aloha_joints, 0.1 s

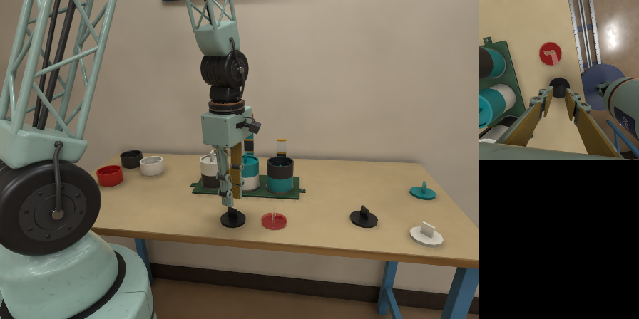R joints 44 21 145 0 14 -101, 344 -300 868, 0 0 -100, -84 54 -1, 34. Torso joints 33. Base. Camera -392 -301 1289, 92 -3 -39, -5 -100 -3
[0.764, 0.366, 2.531, -0.002, 0.238, -1.767, 0.20, 0.033, 0.000, 0.000, 0.000]

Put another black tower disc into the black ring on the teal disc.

[0.764, 0.389, 2.538, -0.003, 0.208, -1.765, 0.20, 0.033, 0.000, 0.000, 0.000]
